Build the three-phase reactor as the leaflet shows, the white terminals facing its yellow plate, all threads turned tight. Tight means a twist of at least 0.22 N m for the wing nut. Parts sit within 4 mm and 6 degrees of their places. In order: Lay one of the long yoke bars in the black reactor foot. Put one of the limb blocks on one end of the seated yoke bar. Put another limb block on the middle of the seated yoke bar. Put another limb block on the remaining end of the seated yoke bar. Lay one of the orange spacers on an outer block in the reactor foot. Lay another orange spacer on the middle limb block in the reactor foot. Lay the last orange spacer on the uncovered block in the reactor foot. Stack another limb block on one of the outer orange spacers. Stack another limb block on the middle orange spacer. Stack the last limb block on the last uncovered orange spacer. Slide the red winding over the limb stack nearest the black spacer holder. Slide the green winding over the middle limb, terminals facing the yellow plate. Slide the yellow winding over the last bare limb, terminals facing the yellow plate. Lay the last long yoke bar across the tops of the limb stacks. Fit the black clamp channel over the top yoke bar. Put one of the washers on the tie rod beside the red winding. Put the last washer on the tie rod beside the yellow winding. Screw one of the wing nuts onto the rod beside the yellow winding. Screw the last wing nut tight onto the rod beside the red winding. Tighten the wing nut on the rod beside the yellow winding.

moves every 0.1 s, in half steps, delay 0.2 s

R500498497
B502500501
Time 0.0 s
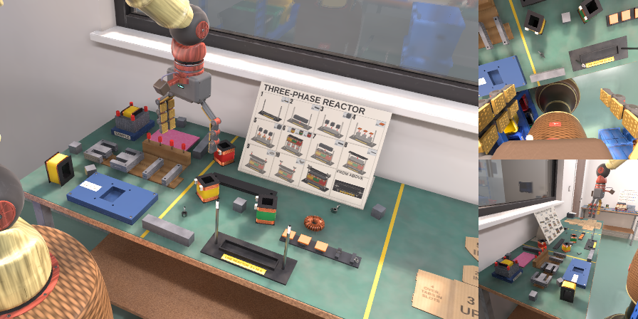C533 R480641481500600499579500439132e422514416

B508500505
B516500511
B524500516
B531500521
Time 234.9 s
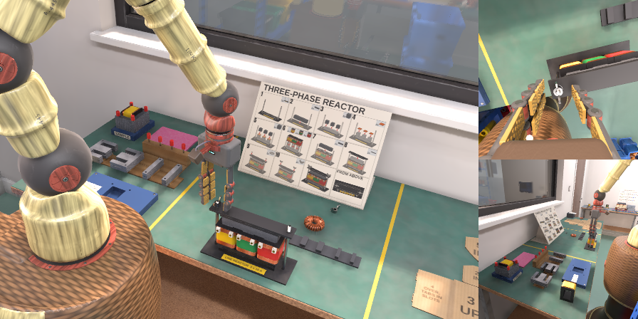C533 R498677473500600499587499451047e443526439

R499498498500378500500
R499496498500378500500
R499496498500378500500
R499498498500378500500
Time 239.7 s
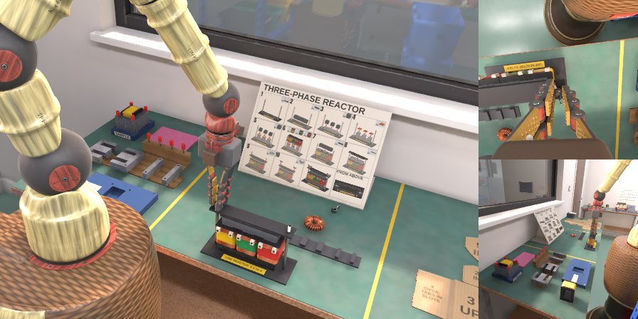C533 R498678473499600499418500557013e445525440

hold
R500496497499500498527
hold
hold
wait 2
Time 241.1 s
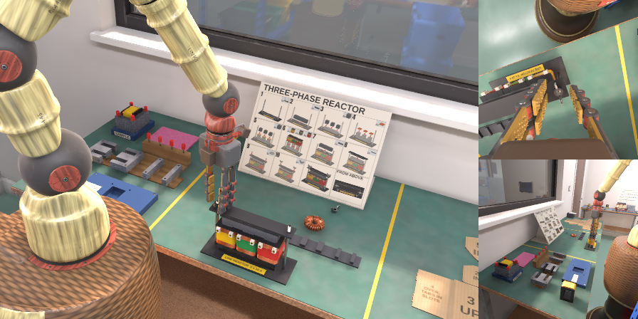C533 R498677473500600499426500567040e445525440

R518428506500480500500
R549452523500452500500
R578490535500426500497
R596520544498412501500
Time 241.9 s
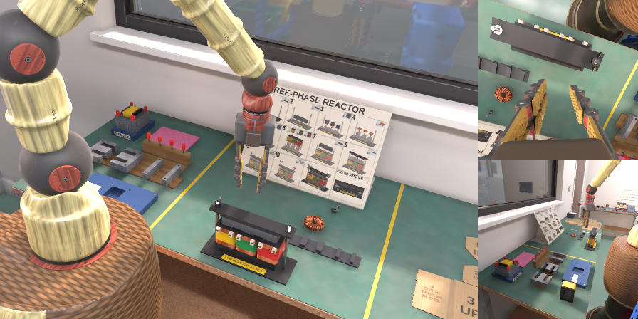C533 R520670483499600499400499502040e454526445

R591530541500412497500
R591532541502410499500
R592532542502410499500
R591532541502412496500
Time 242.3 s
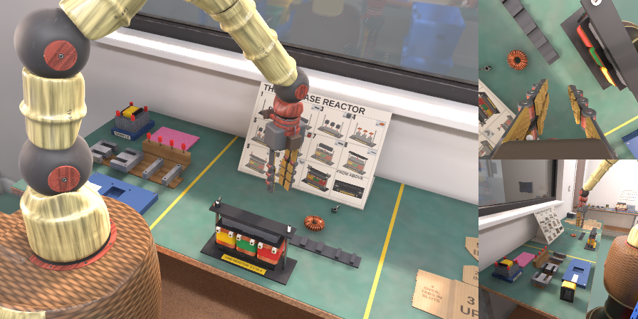C533 R540677491499600499419498442035e471535453

R591530541502412496496
R591530541500412497500
R591530541502412499500
R589532542502412499500
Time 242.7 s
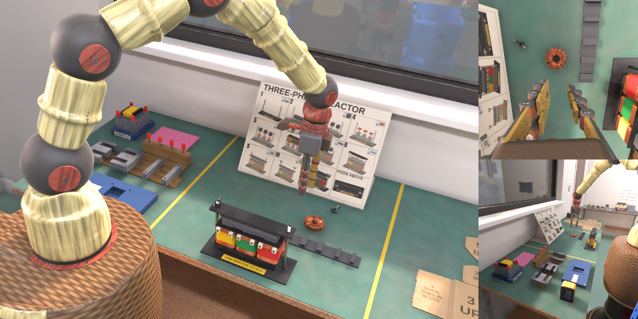C533 R559684500499600499470499405031e486546461

R588534540502414496500
R580540536502420496500
R568544531502432496497
R540544519500458497497
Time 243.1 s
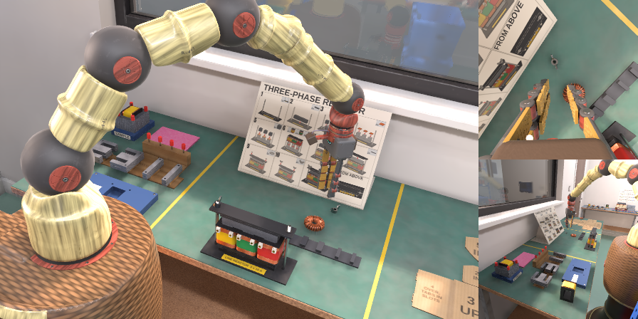C533 R578692508499600499531500405031e500561467

R512534506
R497516500502498499497
hold
hold
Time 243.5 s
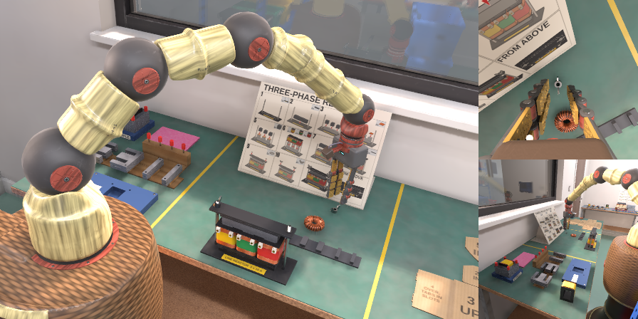C533 R586701512499600499554500416031e507574471

hold
hold
hold
hold
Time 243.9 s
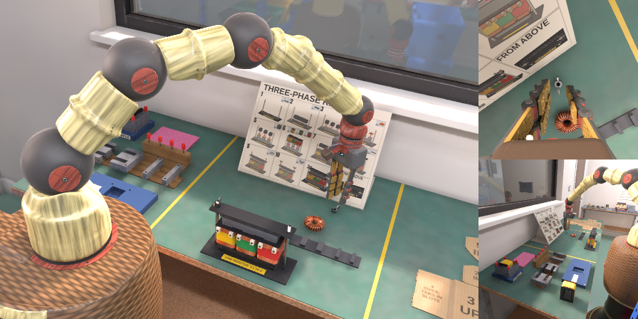C533 R586701512499600500554500416028e508574471

hold
hold
hold
R494496499
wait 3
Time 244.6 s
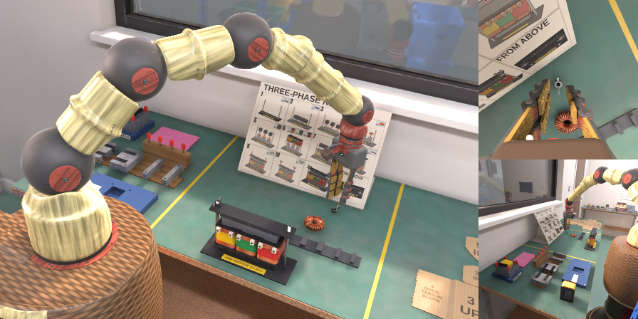C533 R586701512499600500554500416028e507574471

R499506498
R498518497500498497497
R495534497500496500497
R496540498500498500500
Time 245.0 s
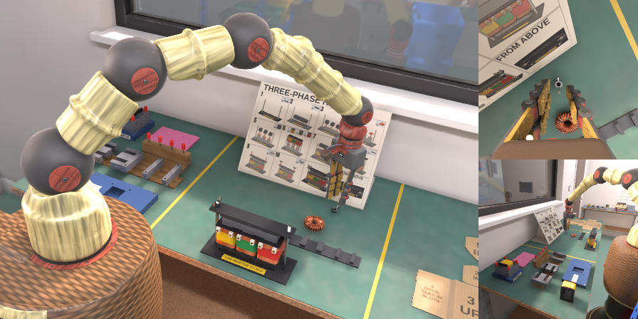C533 R586702512500600500554500416028e508574471

R497536500500500500496
R497524500
R497508500
hold
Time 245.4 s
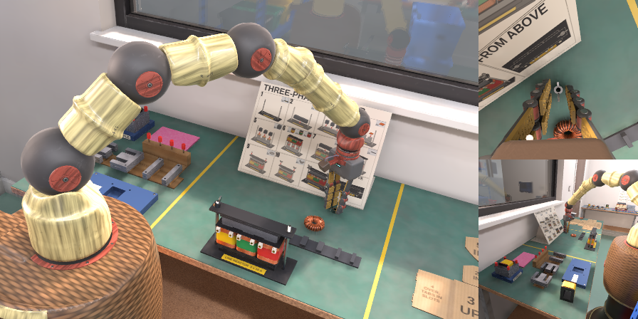C533 R585710512499600500555500417024e509579472

hold
R499496498502500499476
hold
hold
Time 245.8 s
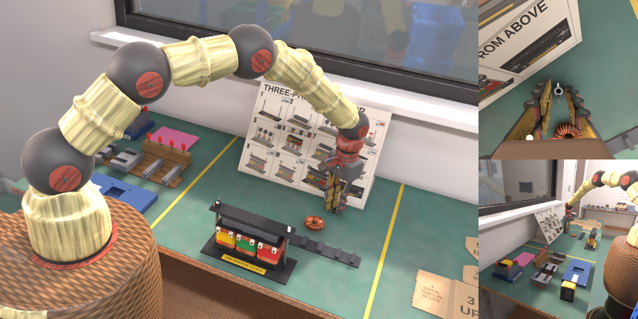C533 R585711512500600500555500417023e510580472

hold
hold
hold
hold
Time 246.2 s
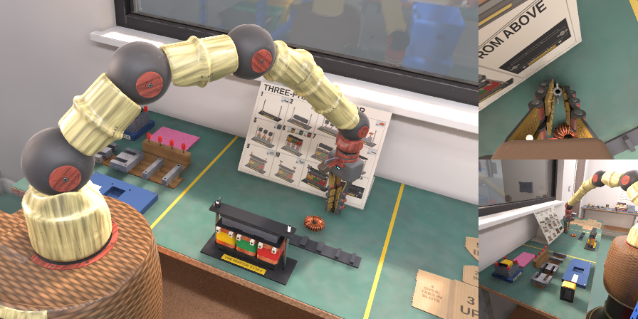C533 R585711511500600500555500417014e510580472

hold
R497478500500496500500
R495458497500488500500
R489428486499462498500
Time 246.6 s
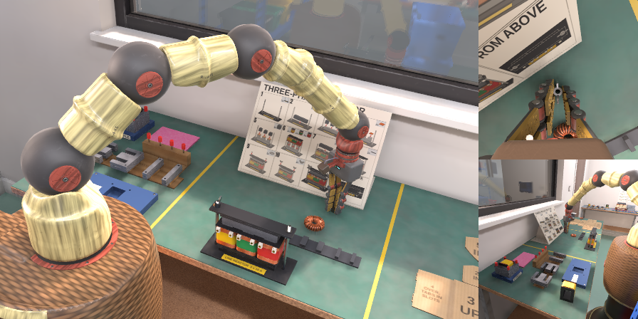C533 R585711511500600500555500417013e510580472

R475414469497434500500
R458416447498414501500
R442434426498404501500
R436448416498402501500
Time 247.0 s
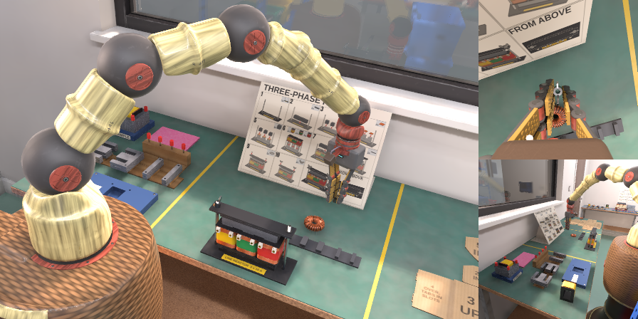C533 R583697507501600500580499440013e505570469

R435452411498402501500
R435454411496400501500
R433454412496400501500
R433454412497402502500
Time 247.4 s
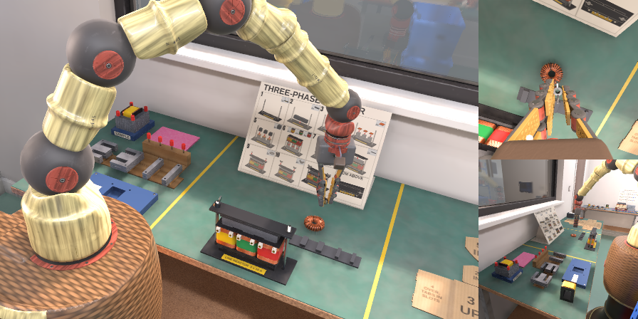C533 R570687490501600501600499506013e495553459

R432454411498402501500
R432454411498400501500
R432454411497400502500
R433454412497404502500
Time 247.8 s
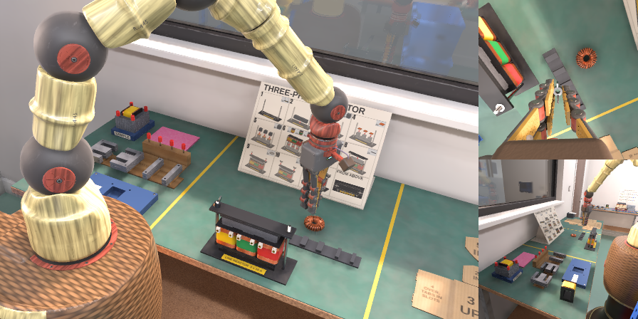C533 R556678472501600500571499570013e483540448

R438460419497410502500
R456480441496434501500
R473502465497462502500
R489510486498484501500
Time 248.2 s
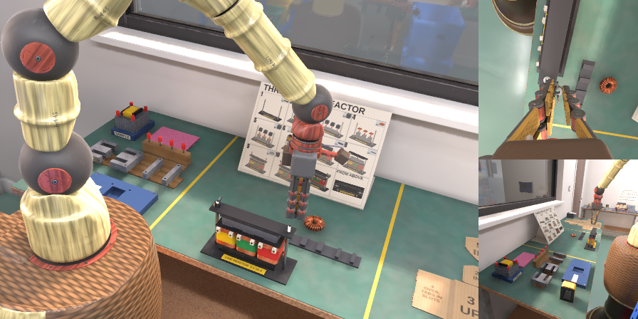C533 R543669455500600500513500599013e469530438

hold
hold
hold
hold
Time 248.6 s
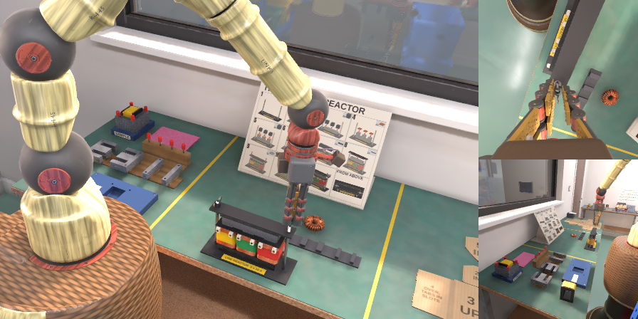C533 R542671453500600499502501600013e468530436

hold
hold
hold
hold
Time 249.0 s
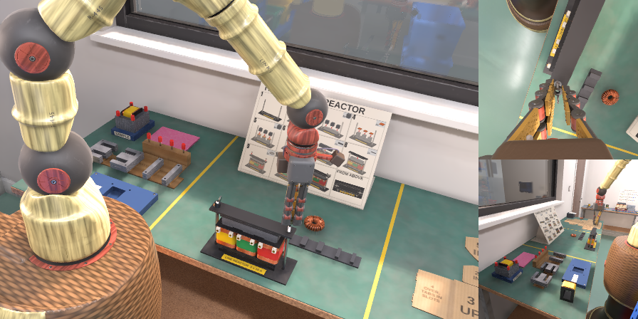C533 R541671453500600499502501600013e467529436

R494504499e517494505
R494510499e519498505
hold
R494504499
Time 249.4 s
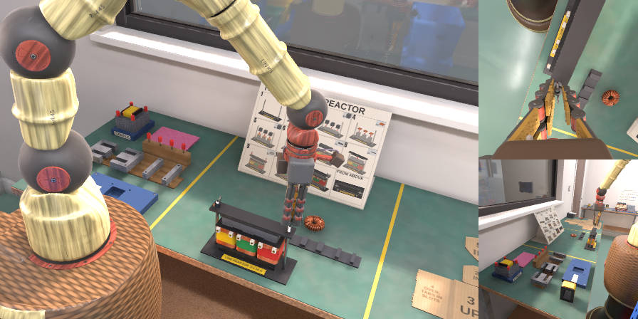C533 R541672453500600499502501600013e468529437

R497498500
R496502498
R497504500
R497504500
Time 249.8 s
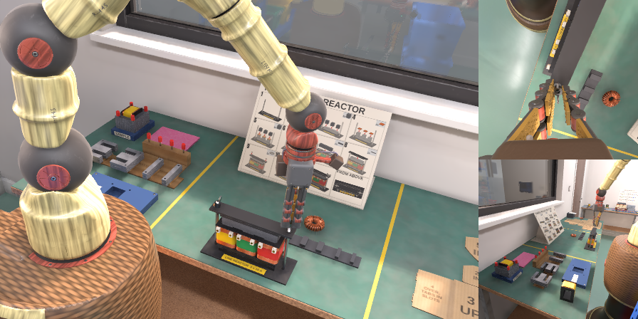C533 R541673453500600499502501600013e469529437

hold
hold
R499496498
R497490500
hold
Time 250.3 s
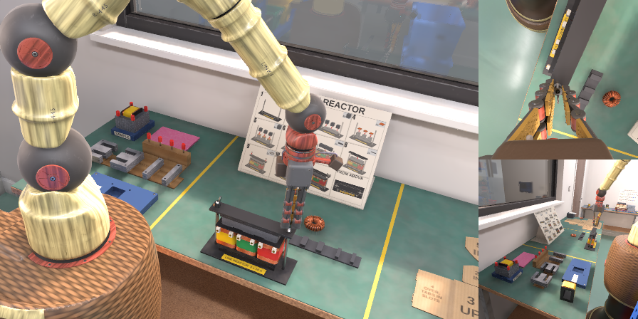C533 R541674453500600499502501600013e470529437

R496492498
hold
hold
hold
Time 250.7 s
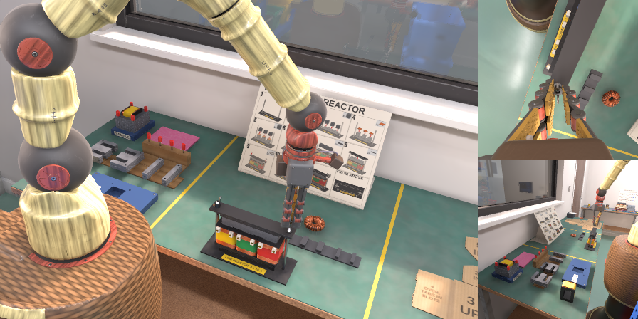C533 R541673453500600499502501600013e469529437

R497500500
R496502498
R496504498
R496504498
R497502500
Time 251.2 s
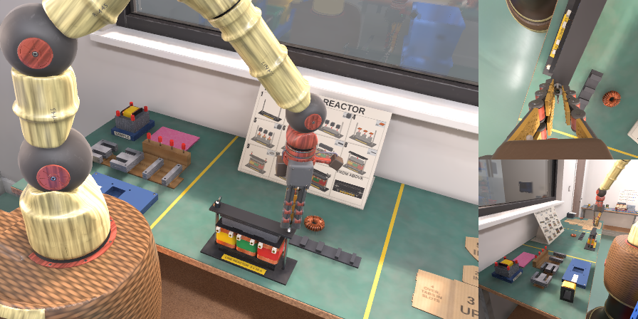C533 R541673453500600499502501600013e469529437

hold
hold
R496492498
R496484498
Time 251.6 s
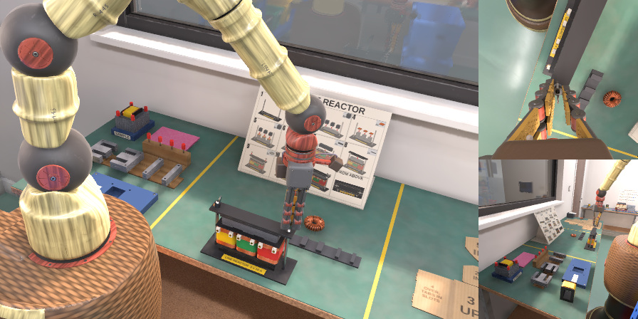C533 R541674453500600499502501600013e470529437

hold
hold
hold
hold
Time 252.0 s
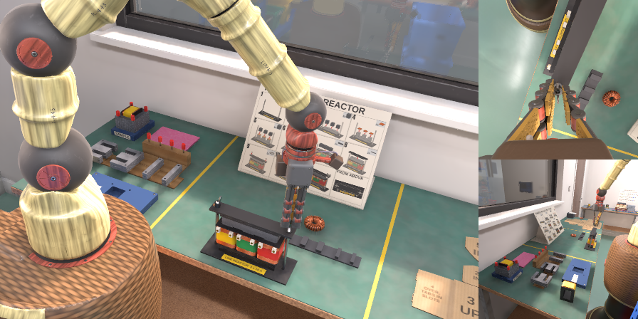C533 R541673452500600499502501600013e469529437

hold
R498496501
hold
R498496501
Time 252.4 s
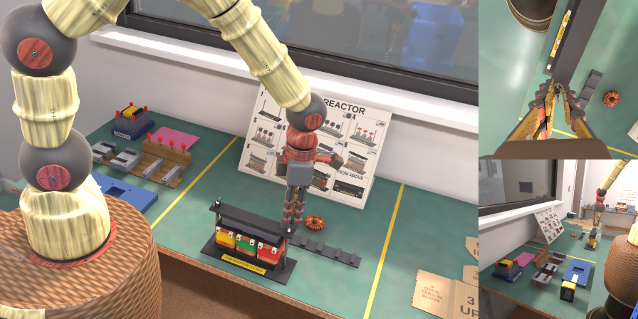C533 R541673452500600499502501600013e469529437

hold
R497500500
R497504500
R497506500
R497504500
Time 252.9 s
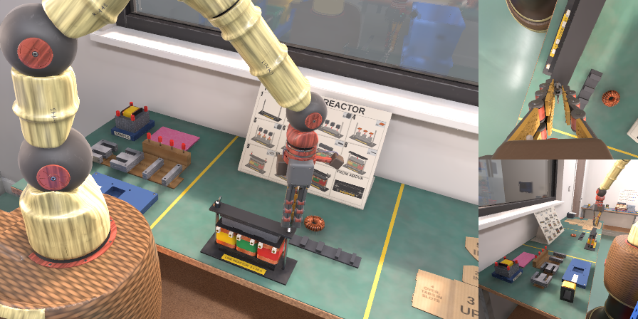C533 R541673453500600499502501600013e469529437

hold
hold
R497494500
R497490500
R497488500
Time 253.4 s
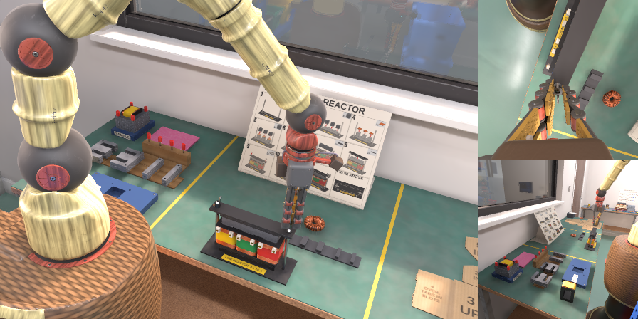C533 R541674453500600499502501600013e470529437

hold
hold
hold
R496500498
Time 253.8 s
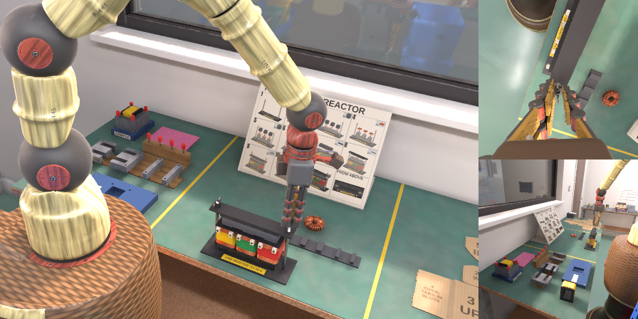C533 R541673453500600499502501600013e469529437

R496504498
R496506498
R497504500
hold
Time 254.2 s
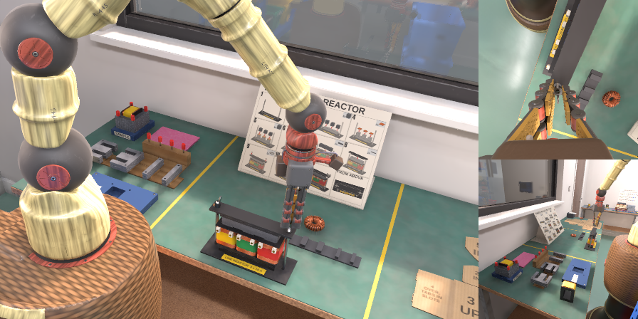C533 R541674453500600499502501600013e470529437

hold
R497496500
R497490500
hold
R496492498
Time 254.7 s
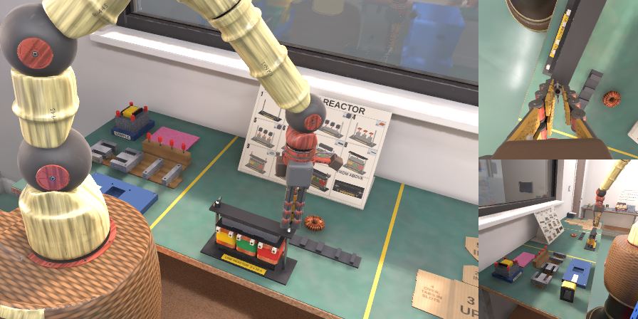C533 R541674453500600499502501600013e470529437

hold
hold
hold
R499498498
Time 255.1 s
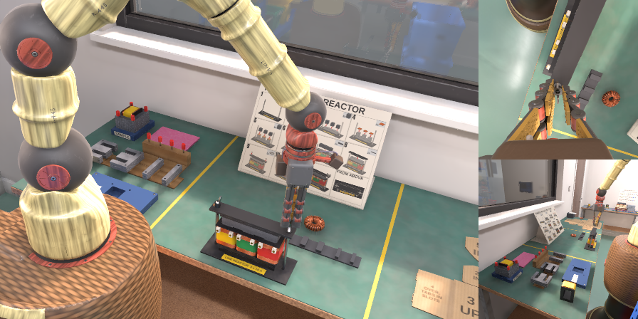C533 R541673453500600499502501600013e469529437

R499502498
R499504498
R497506500
hold
hold
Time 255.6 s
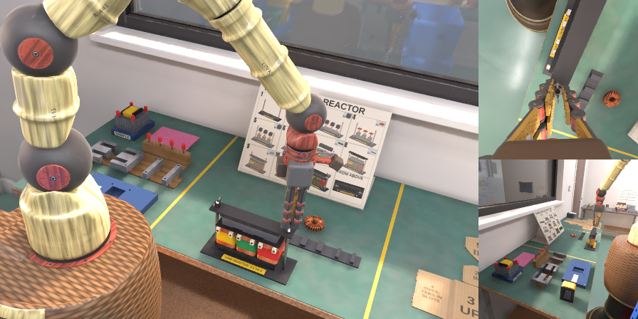C533 R541674453500600499502501600013e470529437

R496496498
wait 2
R497502500
R497506500
R497508500
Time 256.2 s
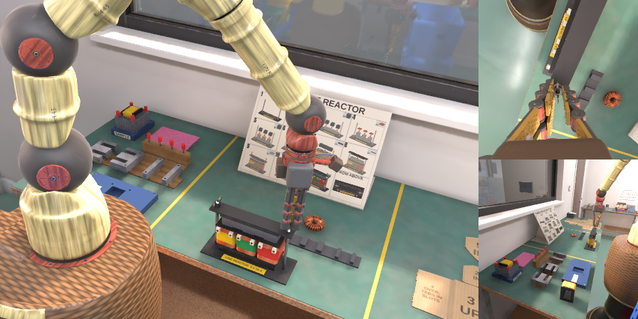C533 R541674453500600499502501600013e470529437

R497506500
hold
hold
R496498498500548500500
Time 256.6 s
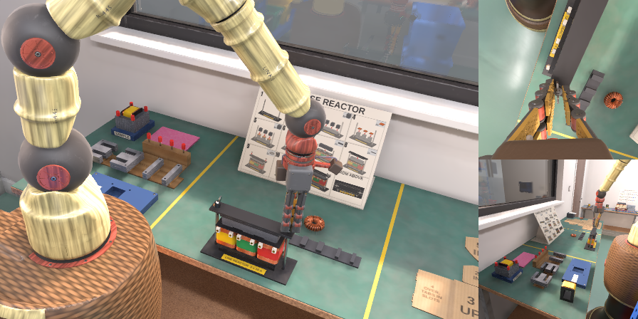C533 R541676453500600499502501600013e471530437

R496498498502598499500
R496498498502622499500
R494498499502624499500
R494498499502624499500
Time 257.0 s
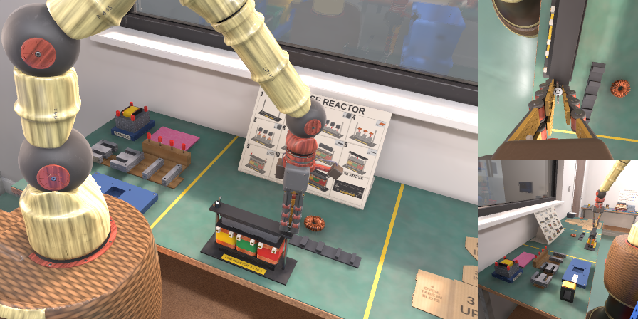C533 R541676452500600499534501594013e471530437

R496498501502624499500
R496498501502624499500
R496498501502626499500
R496498501502626499500
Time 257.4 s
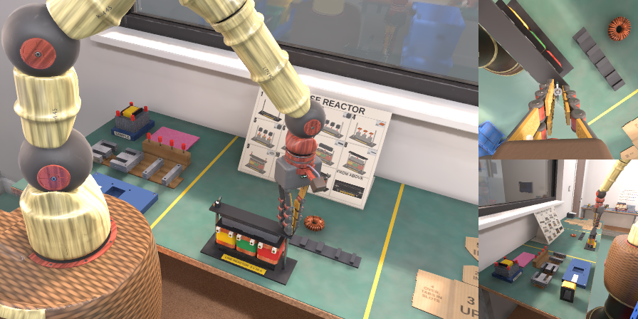C533 R541676452501600499594500533013e471530437

R496498501502624499500
R496498501503624498500
R496498501503624498500
R496498501502624499500
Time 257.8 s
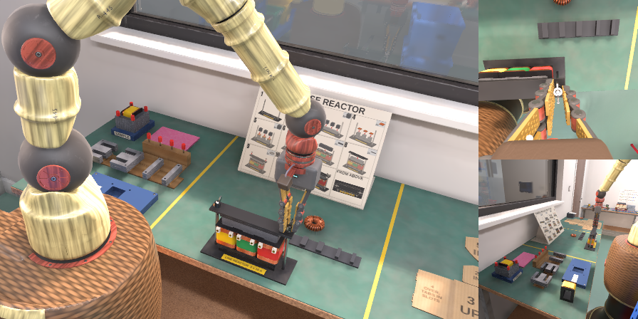C533 R541676452500600498585499448013e471530438

R497498502502626499500
R497498502502626499500
R497498502502624499500
R497498502502624499500
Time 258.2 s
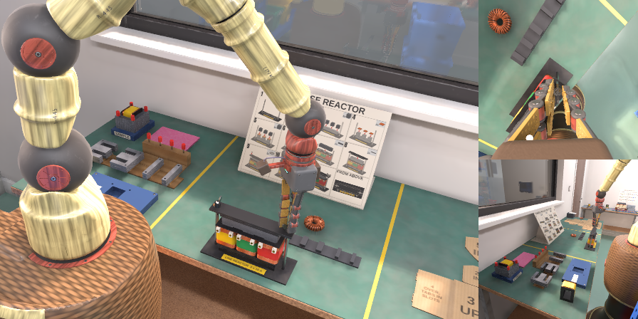C533 R541676452500600498513498401013e471530438

R498498501503624498500
R498498501502626496500
R498498501500626497500
R498498501502624499500
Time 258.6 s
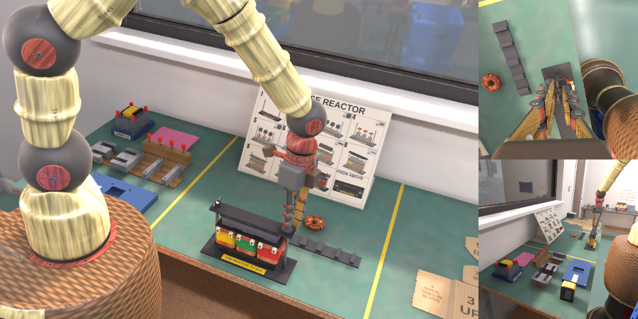C533 R541676452499600498432498427013e472531438

R498498501503624498500
R497498500502624496500
R497498500500624497500
R497498500500624497500
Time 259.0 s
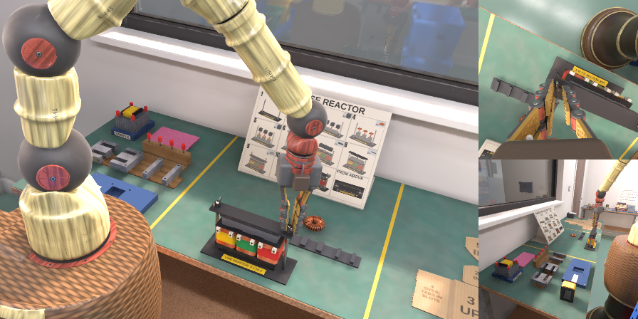C533 R541677452499600499400499507013e472531437

R497498500502616499500
R497498500502576499500
R497498500500530500500
hold
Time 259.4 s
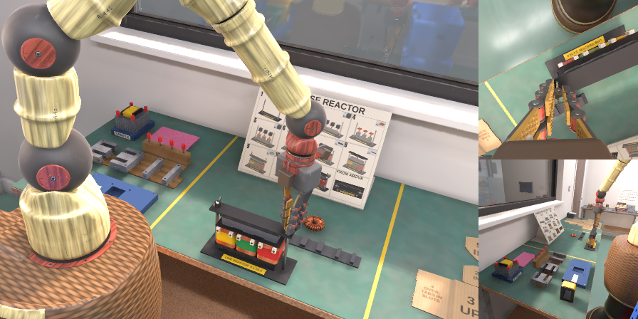C533 R541677453500600499441500580013e472531437

hold
R497498500500506500534
R497498500500502500500
R497498500500460500500
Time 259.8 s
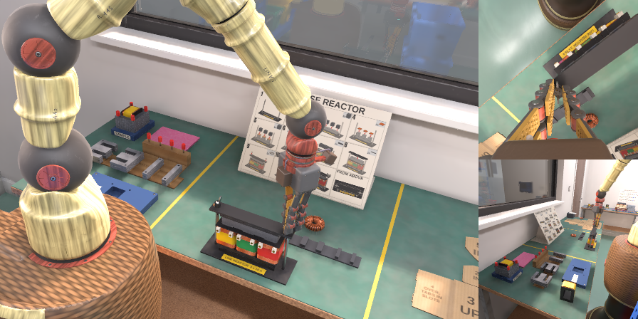C533 R541677453500600499452500588013e472531437

R497498500500410500500
R497496500500382500500
R499496498500378500500
R499496498500378500500
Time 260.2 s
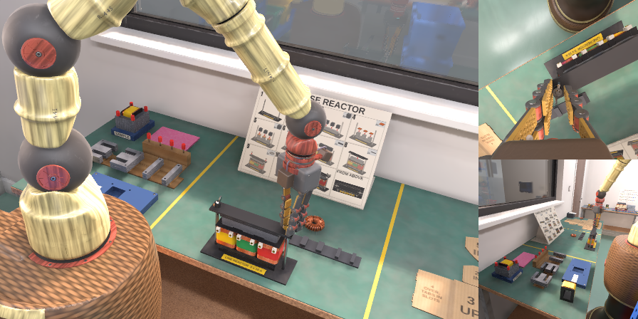C533 R541677453499600499430500571023e472531437

R499496498498378501500
R496496498498378501500
R497496500500378500500
R497496500500378500500
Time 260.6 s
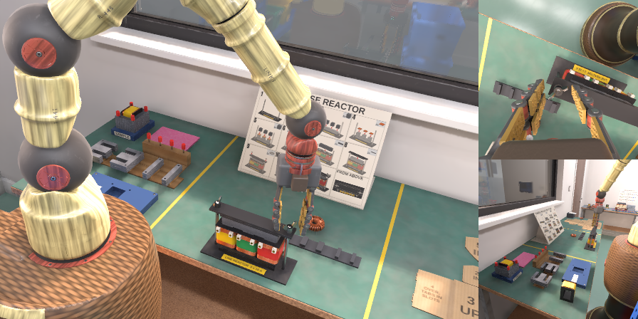C533 R541677453499600499400499491047e472531437

R497496500498378501500
R496498498498378501500
R499498498500378500500
R499496498500378500500
